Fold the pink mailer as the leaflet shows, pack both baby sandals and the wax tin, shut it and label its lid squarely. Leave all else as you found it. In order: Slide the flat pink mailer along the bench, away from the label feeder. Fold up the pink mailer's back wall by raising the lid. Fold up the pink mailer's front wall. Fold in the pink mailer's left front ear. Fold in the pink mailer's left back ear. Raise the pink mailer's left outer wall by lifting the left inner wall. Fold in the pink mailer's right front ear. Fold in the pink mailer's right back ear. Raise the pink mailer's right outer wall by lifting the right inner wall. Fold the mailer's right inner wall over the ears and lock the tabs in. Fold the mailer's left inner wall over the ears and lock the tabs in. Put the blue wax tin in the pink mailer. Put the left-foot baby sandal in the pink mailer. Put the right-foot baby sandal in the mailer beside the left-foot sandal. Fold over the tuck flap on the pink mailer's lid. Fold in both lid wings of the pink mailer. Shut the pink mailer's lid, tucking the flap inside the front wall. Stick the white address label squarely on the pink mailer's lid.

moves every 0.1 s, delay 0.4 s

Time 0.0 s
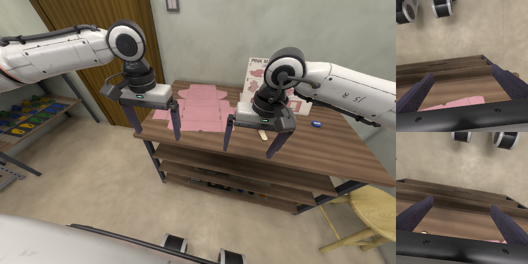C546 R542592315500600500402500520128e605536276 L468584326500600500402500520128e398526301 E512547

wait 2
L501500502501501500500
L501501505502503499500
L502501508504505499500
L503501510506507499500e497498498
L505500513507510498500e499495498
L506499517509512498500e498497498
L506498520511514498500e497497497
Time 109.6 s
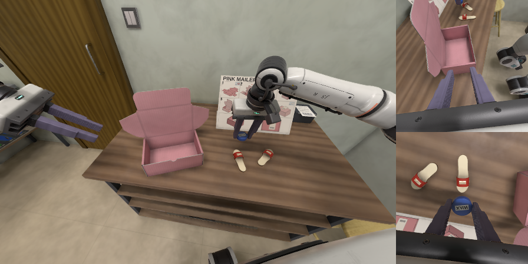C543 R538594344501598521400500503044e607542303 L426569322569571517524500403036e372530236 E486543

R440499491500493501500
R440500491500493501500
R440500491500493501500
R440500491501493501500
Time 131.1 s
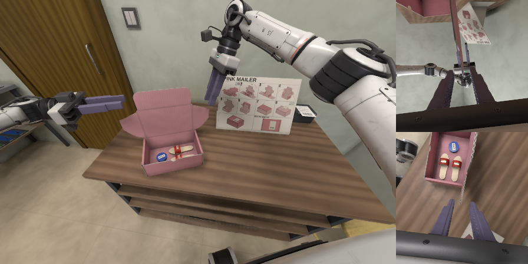C543 R511572367474596491472502596034e572526315 L441557350597500524476505597036e387539262 E486543

R499505500 L515500503500500500494
R500501500500500500494 L509500502
R500500500 L504500501
R500499500500500500494
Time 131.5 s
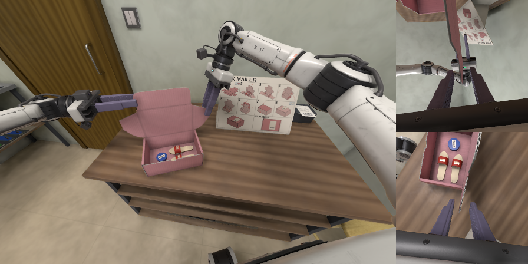C543 R508581367474596490471502596028e572530316 L451557353597500523477505597036e389538265 E486543

L500500500500500500494
R500500500500500500494
L500500500500500500494
R500500500500500500497
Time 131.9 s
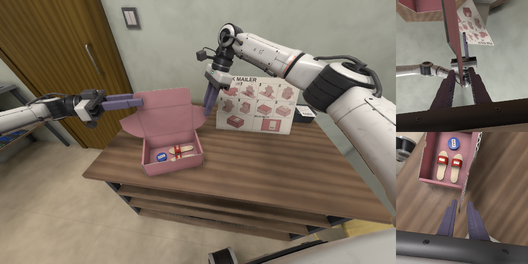C543 R508581367474596490471502596016e572531316 L454557354597500523477505597030e390538265 E486543

L500500500500500500494
R500500500500500500497
L500500500500500500496
hold
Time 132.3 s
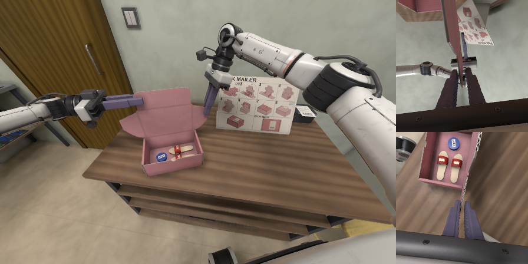C543 R508581367474596490471502596004e572531316 L454557354597500523477505597018e390538265 E486543

L500500500500500500497
hold
R500500500500500500504
hold
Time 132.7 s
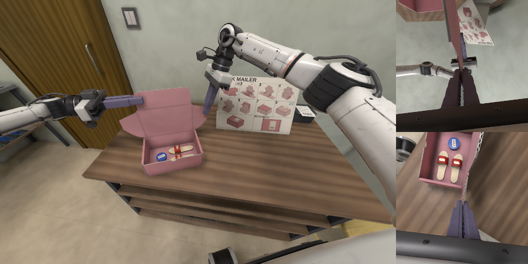C543 R508581367474596490471502596001e572531316 L454557354597500523477505597006e390538265 E486543

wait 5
L500500497507500502500
L501501494516500504500
L502502491525500506500
L502503490530500507500
L502504490530501507500
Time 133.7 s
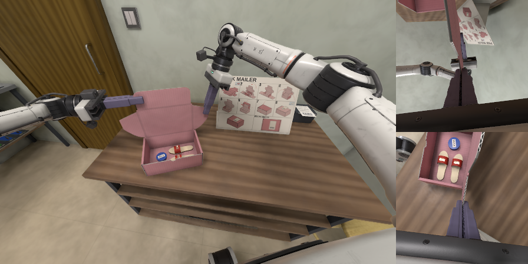C543 R508581367474596490471502596002e572531316 L454557353597500524476501597002e389538265 E486543

L501505492528501506500
L501506493526500506500
L501506493526500506500e495504493
R500500499 L501507494526500506500e497504497
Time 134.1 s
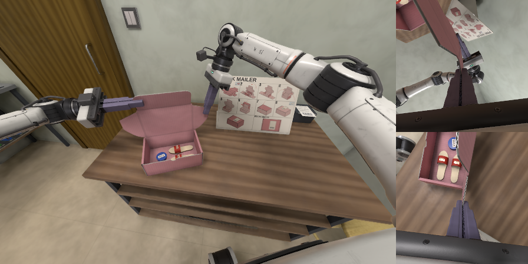C543 R508581367474596491471502596002e573531316 L455558349597500524478459589002e385540260 E486543

L501507495525500506500
L501508495526500506500
L501508496527500506500
L500508497526500506500
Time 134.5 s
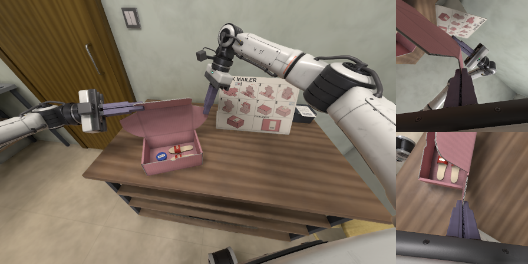C543 R508581367474596491471502596002e573531316 L456561346597500524484427566002e383542257 E486543

L500508498524500506500
L500509499525500506500
L500509499527500506500
L500509500526500506500
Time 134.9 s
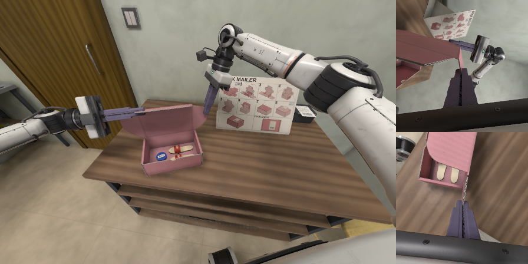C543 R508581367474596491472502596002e573531316 L456564344597500523492406533002e382547256 E486543

L500508501525500506500
L500508502526499506500e502506502
L500508503529499506500
L499508504530500507500
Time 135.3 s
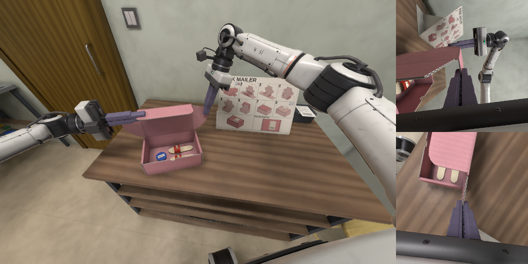C543 R508581367474596491471502596002e573531316 L456568343597500523501400495002e383551255 E486543

L499508505529500507500
L500506504523499505500
L500504503516499503500
L499501502509500502500
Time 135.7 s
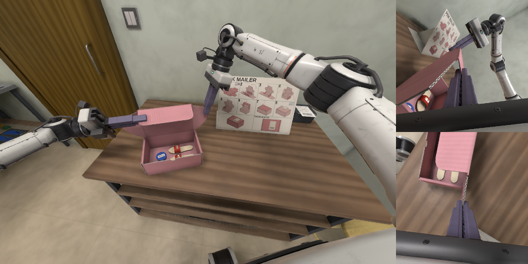C543 R508581367474596491471502596002e573531316 L456572345597500523511411455002e385555256 E486543

L500500501
hold
hold
L500497498493499498518
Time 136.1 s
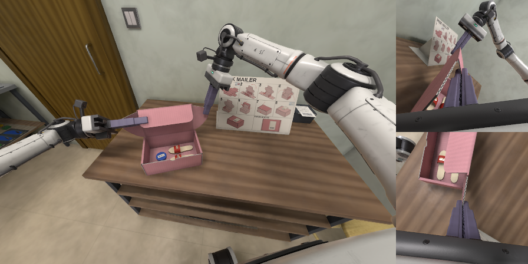C543 R508581367474596491471502596002e573531316 L455575346597500523516426434002e386558257 E486543

L500494497484499496500
L500491496475500494500
L496490495470500493500
L477491491474500494500e490487491
L460495487482501498514e490487492
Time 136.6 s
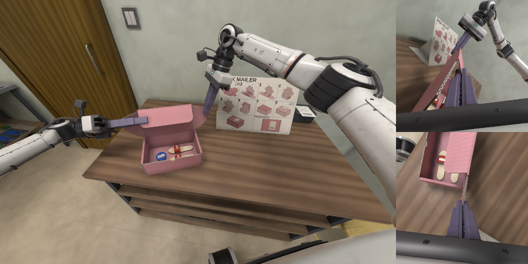C543 R508581367474596490471502596002e573531316 L456574345597500523514421441002e385557256 E486543

L462496491496507510500e501481507
L477496495509514522500
L488496499515518527500
L491497501518519528500
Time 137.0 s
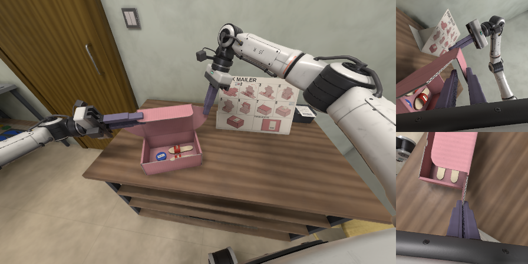C543 R508581367474596490471502596002e572531316 L449570342597501523506403476030e381551253 E486543

L492498502519519528500
L492497503519518528500
L491497504518518528500
L489497504518518528500
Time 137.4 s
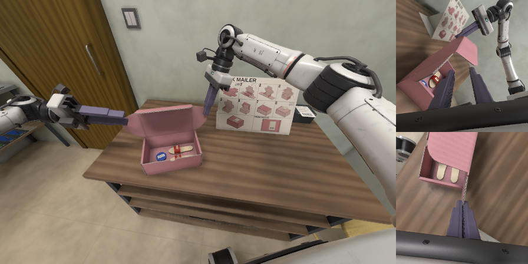C543 R508582367474596490471502596002e573531316 L439568340595530505530413461034e389539264 E486543

L489496505518518528500
L488495506518518528500
L488495507517517527500
L490498507515515524500e502474491
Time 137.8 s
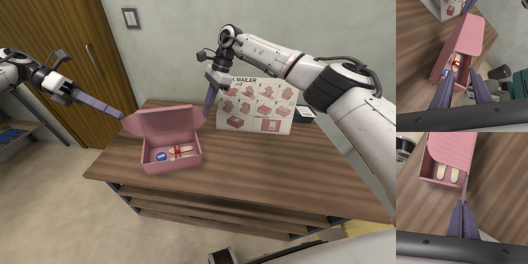C543 R508582367474596490471502596002e573531316 L435567342574568495545446429034e398525271 E486543

L496509506511511516500
L502521504506506509500
L505528503502502504500
L508528502
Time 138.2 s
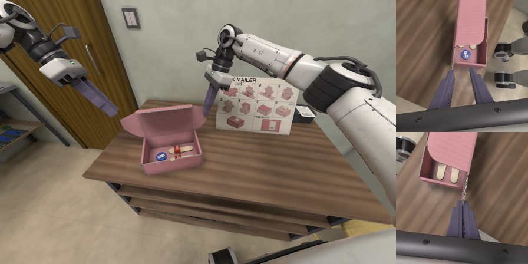C543 R508582367474596490471502596002e572531316 L430565344538592502538486408034e400513268 E486543

L507525502
L506519501500500499494
L503511500
L501504500
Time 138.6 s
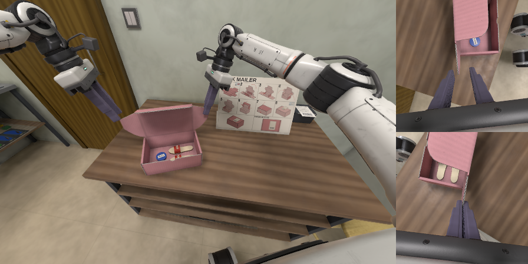C543 R508581367474596490471502596002e573531316 L430574346526596506531498405034e399514268 E486543

hold
hold
L500500500500500500494
hold
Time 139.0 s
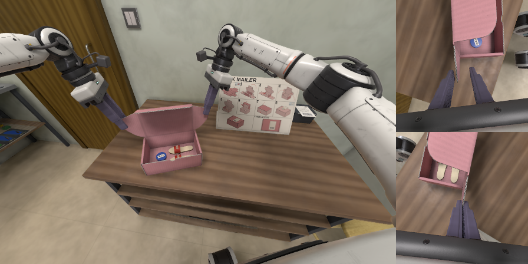C543 R508581367474596490471502596002e573531316 L432581346527596506531498405034e398517269 E486543

L500500500500500500494
hold
L500500500500500500494
hold
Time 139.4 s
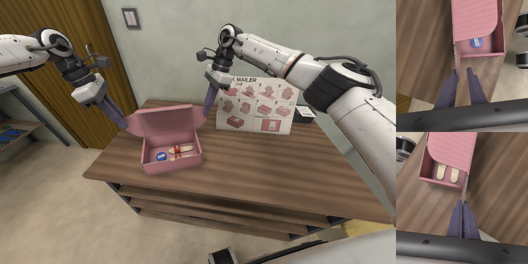C543 R508581367474596490471502596002e573531316 L433581347527596507531498405022e398517269 E486543

L500500500500500500497
hold
L500500500500500500497
hold
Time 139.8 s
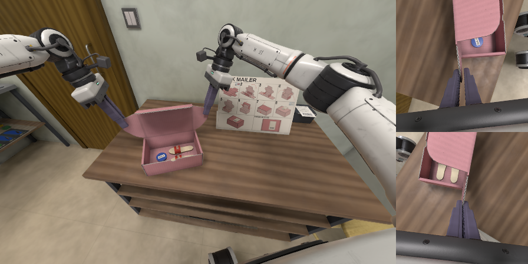C543 R508581367474596490471502596002e572531316 L433581347527596507531498405010e398517269 E486543

hold
hold
hold
R499500499500508500500 L501500500500493500504
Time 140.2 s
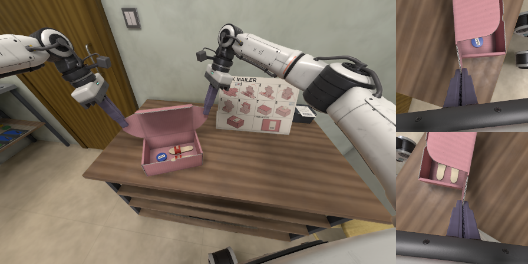C543 R508581367474596490471502596002e572531316 L433581347527596507531498405002e398517269 E486543

R498500498500516500500 L503500500500485500500
R497500496501524500500 L505500501500477501500
R495500495501530500500 L506500502500471501500e498486492
R493500496500534500500 L509500502499468501500e502484494
R491500496500535499500 L510500503499467500500e506484497
R489500497500536499500 L512500504499466500500
